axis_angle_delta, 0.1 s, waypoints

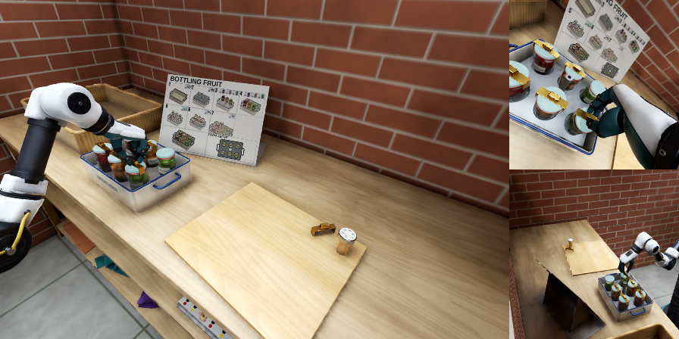R 628 -262 140, 0 0 -100, 94 -35 0, 7, tips 15 36 124, 23 58 126, 7 58 125, -10 42 56, -22 41 51. Base. Camera 143 -736 525, 80 20 -56, 27 -96 4

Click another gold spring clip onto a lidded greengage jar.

position: 0.0 0.0 -0.4; rotation: -0.13 -0.15 0.98 0.5; gripper: 0.0; thumb: 0.2 1.6 -0.5; index: -0.1 -0.9 -0.3; middle: 0.0 -0.7 -0.4; ring: 0.0 0.0 0.0; little: 0.1 0.0 0.1
base: 0.0 -0.1 0.0
